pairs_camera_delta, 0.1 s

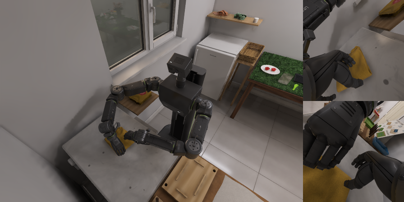R -206 319 989, -4 63 77, 68 58 -45, 48, tips 12 9 104, 18 69 105, 3 70 105, -11 70 102, -23 72 92. L -137 266 1038, -6 64 76, 80 48 -35, 48, tips 13 -9 105, 18 -69 105, 3 -69 105, -11 -70 102, -23 -72 92. Base. Camera 1843, -3 -69 -72

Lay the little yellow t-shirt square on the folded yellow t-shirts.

R: position x=-1 y=+2 z=+5 rotation rx=+0.5 ry=-0.3 rz=+0.9 grip=-11 thumb thumb_x=+0 thumb_y=+6 thumb_z=+0 index index_x=+0 index_y=-5 index_z=+0 middle middle_x=+0 middle_y=-5 middle_z=+0 ring ring_x=+0 ring_y=-5 ring_z=+0 little little_x=+0 little_y=-5 little_z=+0 | L: position x=-2 y=+3 z=+4 rotation rx=+0.5 ry=-0.3 rz=+0.9 grip=-11 thumb thumb_x=+0 thumb_y=-6 thumb_z=+0 index index_x=+0 index_y=+5 index_z=+0 middle middle_x=+0 middle_y=+5 middle_z=+0 ring ring_x=+0 ring_y=+5 ring_z=+0 little little_x=+0 little_y=+5 little_z=+0 | base forward=+0 left=+0 turn_left=+0.0
